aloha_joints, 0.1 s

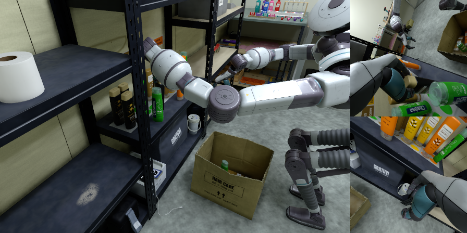R joints 98 58 -69 119 46 -76 61, 716 -224 578, -15 0 -99, 99 -1 -15, 51, tips 21 22 153, 30 93 155, 6 94 155. L joints 120 36 -57 64 107 -85 -100, 964 216 812, 42 -17 -89, 43 90 3, 31, tips 22 -33 153, 30 -84 154, 6 -84 154. Torso joints 165. Base. Camera 350 1212 1339, 38 -74 -55, -89 -46 0
[2.097, 0.635, -0.999, 1.109, 1.860, -1.488, -1.738, 0.26, 0.022, -0.033, 0.153, 0.030, -0.084, 0.154, 0.006, -0.084, 0.154, 1.712, 1.015, -1.202, 2.083, 0.806, -1.333, 1.066, 0.43, 0.021, 0.022, 0.153, 0.030, 0.093, 0.155, 0.006, 0.094, 0.155, 0.165, 0.000, 0.000, 0.000]

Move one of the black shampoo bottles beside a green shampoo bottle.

[2.109, 0.607, -1.013, 1.053, 1.935, -1.638, -1.911, 0.13, 0.025, -0.065, 0.142, 0.030, -0.062, 0.147, 0.006, -0.074, 0.150, 1.711, 1.015, -1.202, 2.083, 0.805, -1.333, 1.067, 0.43, 0.021, 0.022, 0.153, 0.030, 0.093, 0.155, 0.006, 0.094, 0.155, 0.166, 0.000, 0.000, 0.000]
